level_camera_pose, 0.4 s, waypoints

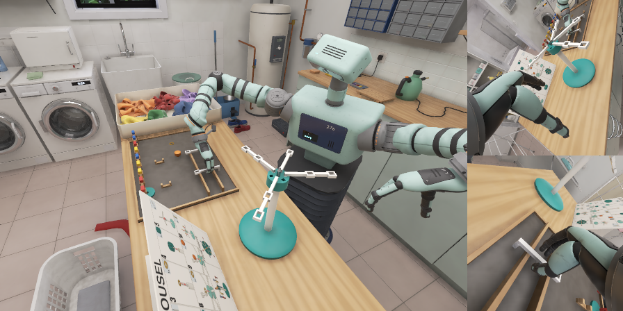R -91 602 708, 0 100 0, 41 0 -91, 25, tips 13 20 104, 18 59 105, 3 58 105. L 331 339 285, 0 100 -1, 97 0 -22, 81, tips 13 10 103, 18 -89 104, 3 -90 105. Base. Camera 647, 1 60 80, 100 -2 0
R477650427500600500541500409025t500500500i500500500m500500500 L583585321500600499597500478081t500500500i500500500m500500500 B500500500

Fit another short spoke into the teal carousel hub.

R477652427501600500540499408013t499506500i500493500m500492500
